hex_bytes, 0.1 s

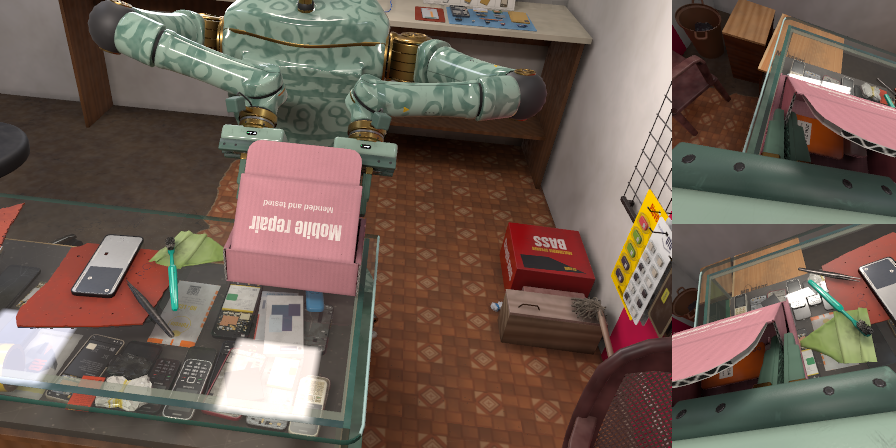R -128 544 836, -9 65 -76, -99 4 15, 3. L 71 548 815, -8 65 -76, -100 -4 7, 3. Base. Camera 661, 3 58 81, 100 -6 0

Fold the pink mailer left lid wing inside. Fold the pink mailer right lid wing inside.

800800800800800800F6E800800800800800800F6D800800800
